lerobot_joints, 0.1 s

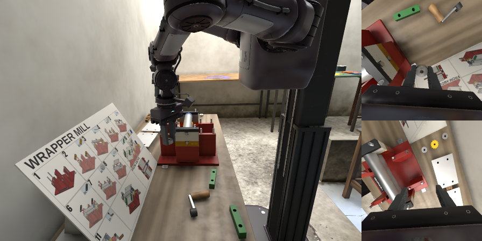R joints 112 32 -112 112 -68 9 99, 455 -86 226, 9 8 -99, 94 -33 6, 65. L joints 101 41 -113 117 -72 0 130, 407 155 150, 0 0 -100, 55 83 0, 25. Torso joints 743. Base. Camera 306 763 440, 9 -94 -34, -100 -8 -4
{"right_j1.pos": 112.4, "right_j2.pos": 32.1, "right_j3.pos": -111.6, "right_j4.pos": 112.0, "right_j5.pos": -68.4, "right_j6.pos": 9.4, "right_j7.pos": 98.5, "right_grip.pos": 59, "left_j1.pos": 101.4, "left_j2.pos": 41.1, "left_j3.pos": -113.4, "left_j4.pos": 116.7, "left_j5.pos": -72.1, "left_j6.pos": 0.4, "left_j7.pos": 130.4, "left_grip.pos": 23, "t1.pos": 743.0, "forward.pos": 0.0, "left.pos": 0.0, "turn_left.pos": 0.0}

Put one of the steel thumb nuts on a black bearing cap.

{"right_j1.pos": 110.3, "right_j2.pos": 27.1, "right_j3.pos": -110.5, "right_j4.pos": 101.5, "right_j5.pos": -65.7, "right_j6.pos": 8.9, "right_j7.pos": 103.9, "right_grip.pos": 32, "left_j1.pos": 108.1, "left_j2.pos": 34.1, "left_j3.pos": -113.2, "left_j4.pos": 119.2, "left_j5.pos": -71.6, "left_j6.pos": 6.7, "left_j7.pos": 142.2, "left_grip.pos": 11, "t1.pos": 746.6, "forward.pos": 0.0, "left.pos": 0.0, "turn_left.pos": 0.0}
